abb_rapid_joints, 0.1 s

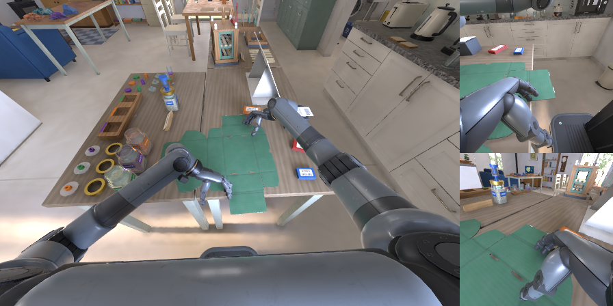R joints 46 27 -30 56 73 -54 3, 714 -131 853, -19 47 -86, 95 30 -5, 83, tips 17 -3 124, 28 96 125, 6 97 125, -17 98 121. L joints 14 41 -39 123 76 -79 -6, 335 41 856, -52 -5 -85, -29 95 12, 83, tips 17 3 124, 28 -96 125, 6 -97 124, -17 -96 121. Torso joints 683. Base. Head -2 53. Camera 123 -2 1429, 59 -3 -80, -4 -100 0
T_ROB_R: MoveAbsJ [46.2,27.2,-30.3,56.2,72.8,-54.2,3.4], vmax, fine, tool0;
T_ROB_R: g_MoveTo 82.7;
T_ROB_R: Set_thumb [16.8,-2.9,123.5];
T_ROB_R: Set_index [28.1,96.2,125.1];
T_ROB_R: Set_middle [5.6,96.5,124.6];
T_ROB_R: Set_ring [-17.2,98.3,121.3];
T_ROB_L: MoveAbsJ [13.9,41.2,-38.5,123.1,76.1,-78.9,-6.0], vmax, fine, tool0;
T_ROB_L: g_MoveTo 83.0;
T_ROB_L: Set_thumb [16.9,3.0,123.8];
T_ROB_L: Set_index [28.1,-96.3,124.8];
T_ROB_L: Set_middle [5.6,-96.7,124.4];
T_ROB_L: Set_ring [-17.0,-96.2,121.1];
Set_torso [682.7];
Set_base [0.0,0.0,0.0];
Set_head [-2.4,53.5];

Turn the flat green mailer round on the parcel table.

T_ROB_R: MoveAbsJ [45.3,28.2,-30.0,57.6,73.3,-55.7,3.5], vmax, fine, tool0;
T_ROB_R: g_MoveTo 82.6;
T_ROB_R: Set_thumb [17.0,-3.4,124.2];
T_ROB_R: Set_index [27.9,96.4,125.1];
T_ROB_R: Set_middle [5.6,96.7,124.6];
T_ROB_R: Set_ring [-17.3,93.9,122.0];
T_ROB_L: MoveAbsJ [13.7,41.7,-38.1,122.7,76.6,-79.1,-6.1], vmax, fine, tool0;
T_ROB_L: Set_thumb [17.1,2.9,123.8];
T_ROB_L: Set_index [28.0,-96.7,125.1];
T_ROB_L: Set_middle [5.6,-97.1,124.4];
T_ROB_L: Set_ring [-17.0,-101.2,120.1];
